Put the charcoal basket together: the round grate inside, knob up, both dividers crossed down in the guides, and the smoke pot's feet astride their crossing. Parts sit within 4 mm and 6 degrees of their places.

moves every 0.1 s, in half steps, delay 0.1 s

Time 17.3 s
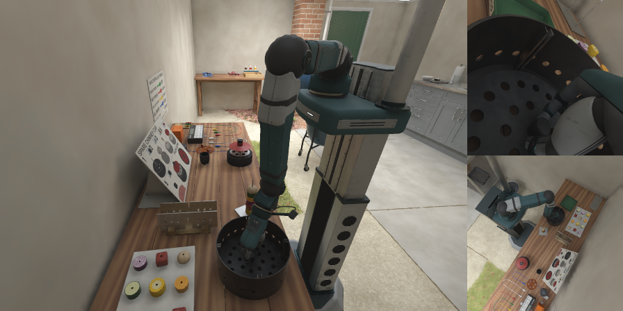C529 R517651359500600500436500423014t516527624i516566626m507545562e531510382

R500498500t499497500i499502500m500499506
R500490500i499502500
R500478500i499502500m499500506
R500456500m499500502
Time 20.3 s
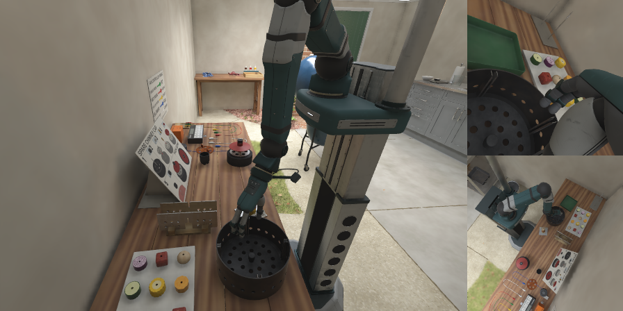C529 R512619365501600498428499430067t515505625i524586625m506588625e532479394

R437488585491536498500t500511500i500488500m500488500
R435488589493538500500t500510500i500488500m500488500
R435488589493538500500t500509500i500488500m500488500
R434490590492538501500t500510500i500495500m500495500
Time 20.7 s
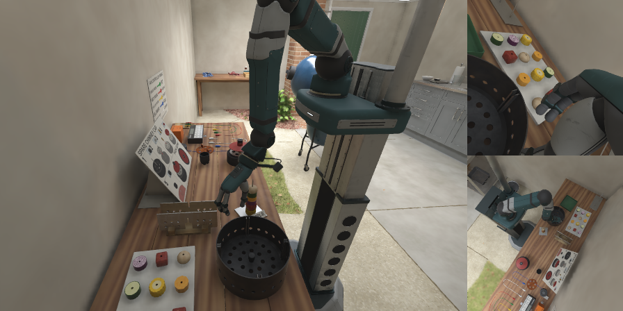C529 R499617382501600491412497452039t515518625i524571626m506572626e523477406

R434490590492538501500t500509500i500496500m500495500
R434488593492538501500t501507499i500495499m500495499
R433488595492538501500t500504500i500498500m500497500
R433488595492538501500t501509498i499496499m500496499
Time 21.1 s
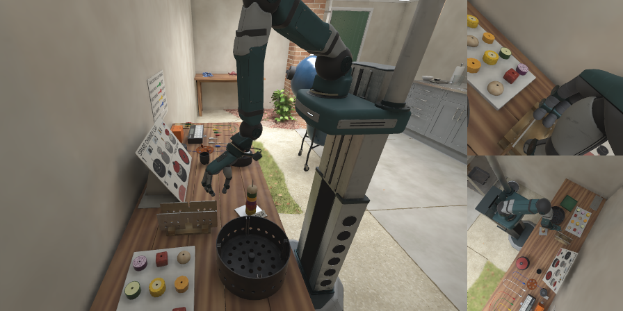C529 R485614400497599485403494478022t515528624i524564625m506565625e516476420

R436488597492538501500t499500500i500502500m500501500
R440488602490538503500t500499500m500501500
R449488607492538504500
R457488610492536504500
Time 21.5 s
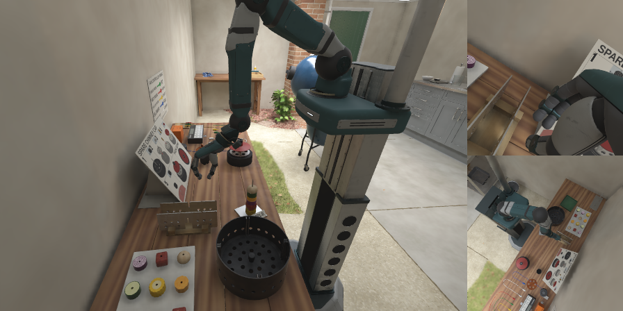C529 R472612419491597479400493506021t515529624i524565625m506565625e512475435

R466488614492536504500
R475488615491538506500
R484488617491538506500
R490488619492536504500
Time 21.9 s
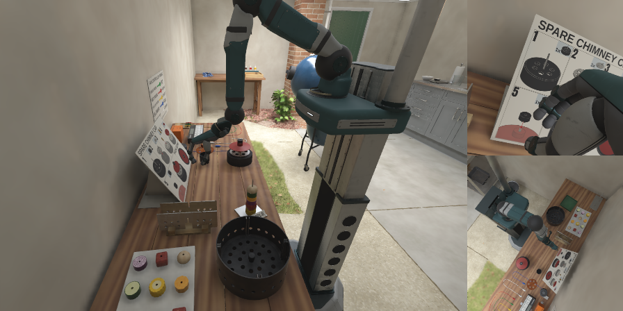C529 R465609441482595476406491533022t515529624i524565625m506565625e512475450

R495490618494536505500
R501490617494536505500
R508490618494536505500
R511490617495534506500
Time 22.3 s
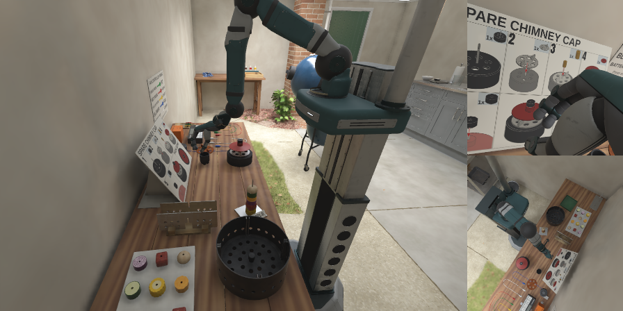C529 R464607465473593476418491556022t515529624i524565625m506565625e514474464

R514490617495534506500
R516490616494534508500
R519490616494534508500
R521490617495532506500
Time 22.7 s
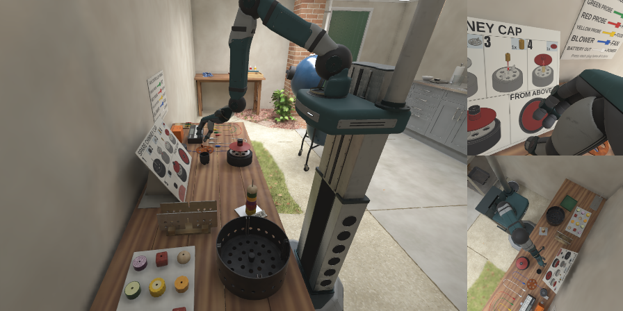C529 R466604489463590479435490575022t515529624i524565625m506565625e518474477

R524490617495532506500
R525490615495532506500
R526490613497530508500
R530490611497530508500
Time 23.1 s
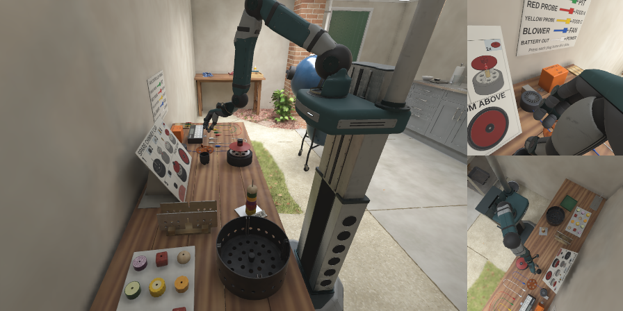C529 R469602512454588485454491588022t515529624i524565625m506565625e524474488

R540490608496530509500
R550492604496530509500
R560490601497530508500
R568490597497530508500
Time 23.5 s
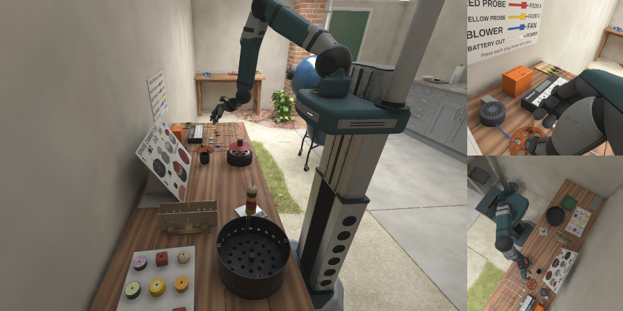C529 R477600534446584493475492596022t515529624i524565625m506565625e532474498

R573490593498530509500
R577492588498530509500
R580492584498530509500
R584490582498530509500
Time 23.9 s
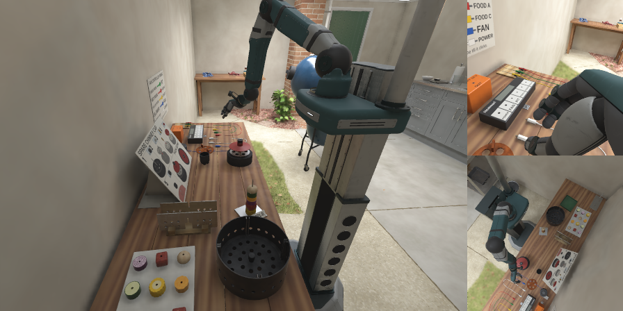C529 R491598553441581504497493600022t515529624i524566625m506565625e541475506

R586490578498530509500
R588492577498528509500
R589492575501528508500
R590492573501528508500
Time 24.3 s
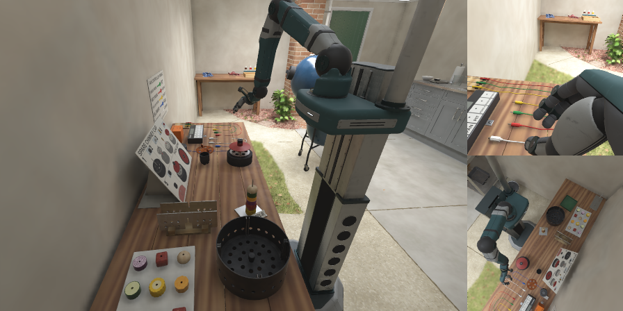C529 R508596570438577515518495598022t515529624i524566625m506565625e551475513

R592492570501528508500
R594492569500528507500
R595492567501526508500
R595490567501526508500
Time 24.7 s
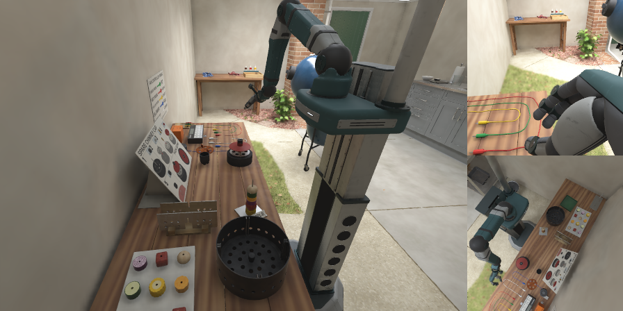C529 R527594585437573528537497593022t515529624i524566625m506565625e562476518

R597492564501526508500
R597492564501526508500
R597492564501524508500
R597492564502524507500
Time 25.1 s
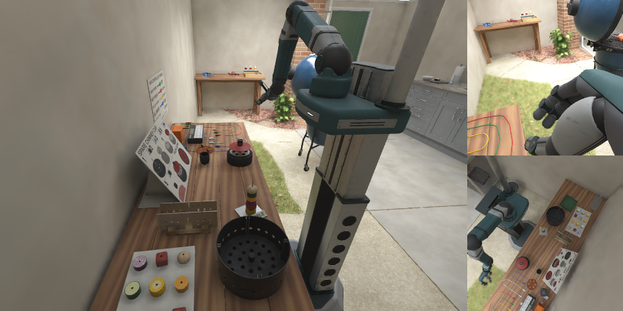C529 R546592599439568540554499584022t515529624i524566625m506565625e572478521

R598492562502524507500
R598492562504522508500
R598492562504522508500
R597492561504522508500
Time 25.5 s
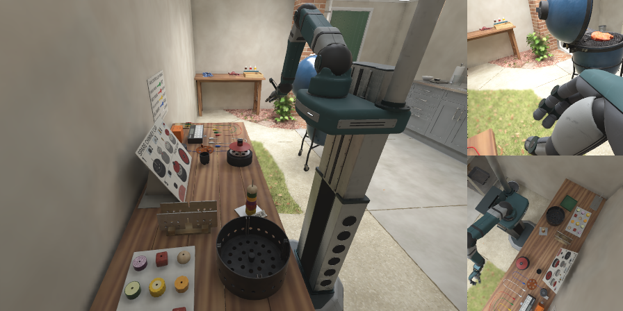C529 R565591613442564551567501574022t515529624i524566625m506565625e581481524

R592492557502520507500
R579494551502516507500
R563494539504514505500
R544496525
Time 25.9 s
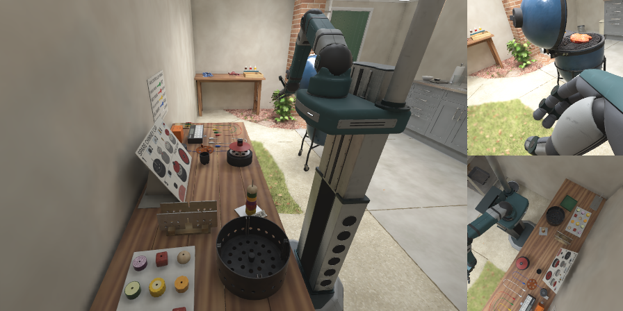C529 R582589625446560559576504565022t515529624i524566625m506565625e588485526

R525498513502504501500
R512500504
hold
R503500500500500500500
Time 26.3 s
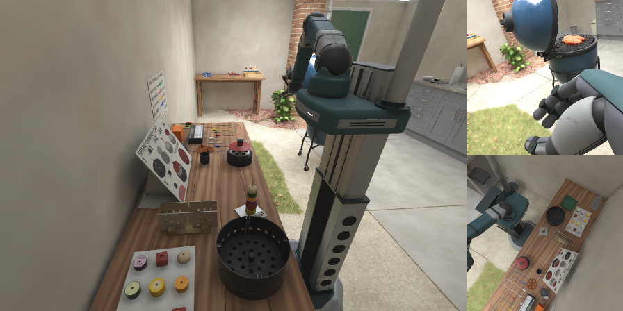C529 R586589628448559562578504563022t515529624i524566625m506565625e590486527

hold
B499500502
B496500507
B492500514
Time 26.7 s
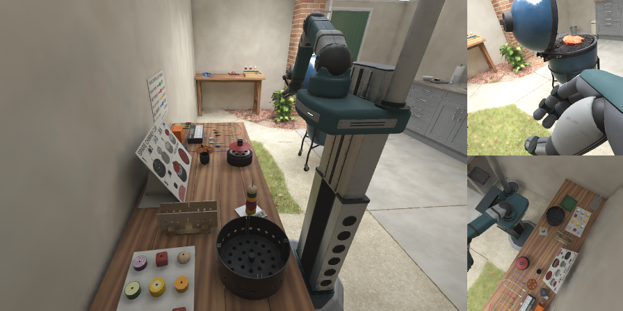C529 R586589628447559561577504563022t515529624i524566625m506565625e590486527

B488500522
R500498500 B483500530
B479499538
R498500499 B475499546
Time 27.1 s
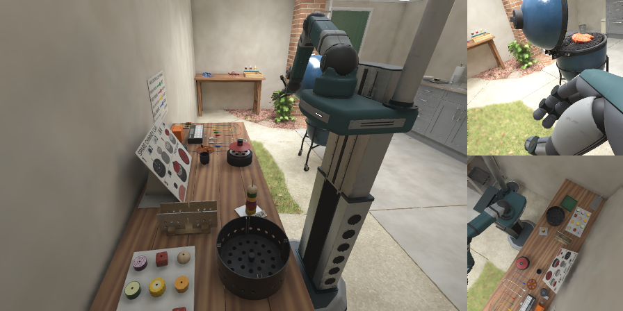C529 R577588627442559557572504569022t515529624i524566625m506565625e590486526

B472499551
B468498557
R500500500 B464498564
B462498568
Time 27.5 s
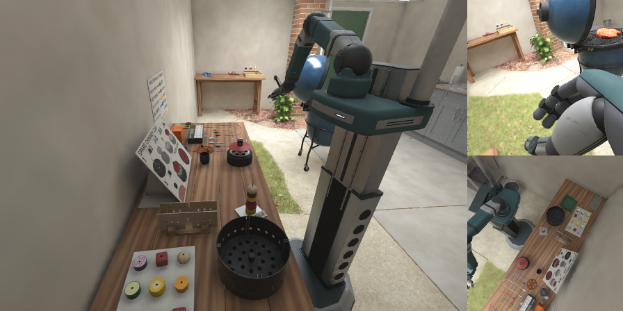C529 R561588622434559546559504580022t515529624i524566625m506565625e590486526

B459497572
B457497577
R497500500 B455497579
B454496582
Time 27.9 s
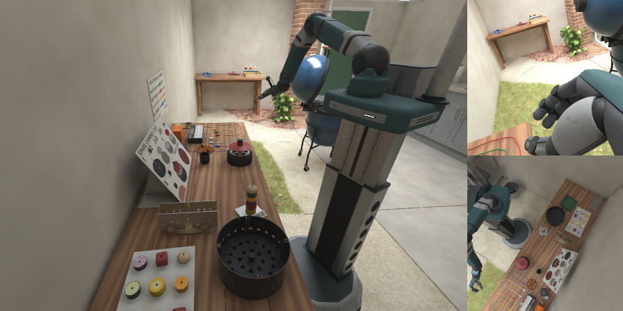C529 R542588613425559531540504591022t515529624i524566625m506565625e591486525

B452496586
B451496586
B451496585
B452496586
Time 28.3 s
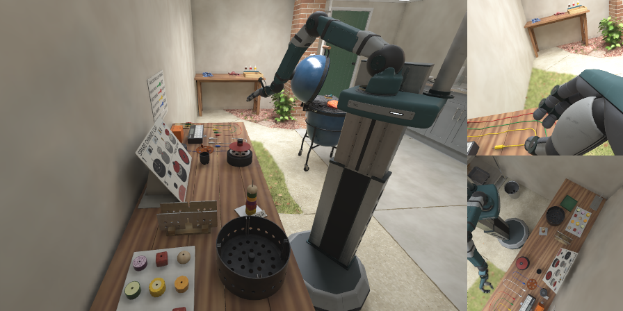C529 R522588598420559511516504599022t515529624i524566625m506565625e592486525

B452496586
B453496583
B454496581
B456496578
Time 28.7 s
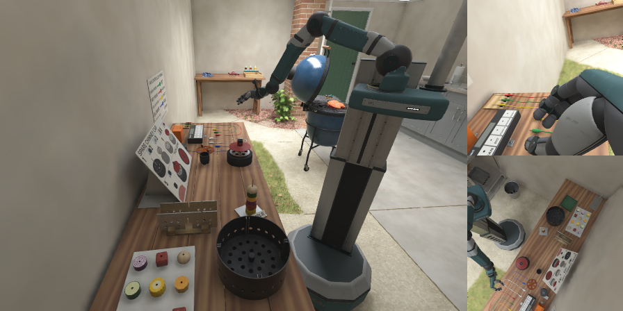C529 R507588578420559491491504600022t515529624i524566625m506565625e593486524

B458496573
B460497568
B463497564
B466497560
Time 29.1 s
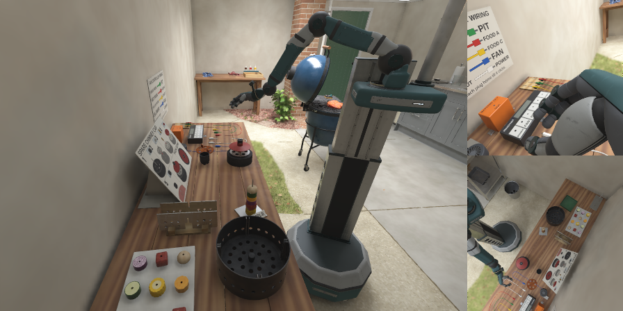C529 R499588559423559474471504596022t515529624i524566625m506565625e594486525

R500500500 B470498554
B473498546
B477498540
B481498534
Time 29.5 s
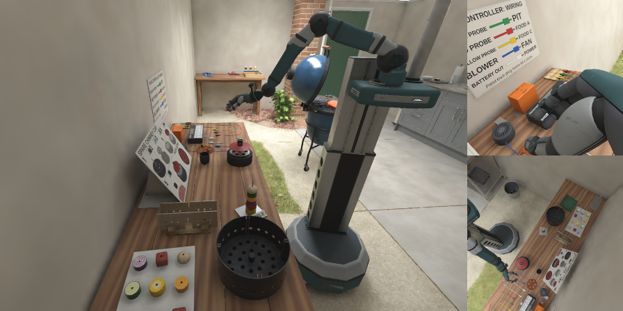C529 R495588545428559463457504590022t515529624i524566625m506565625e594486525

R500500500 B485499525
R500500500 B489499518
B494499512
R502500501
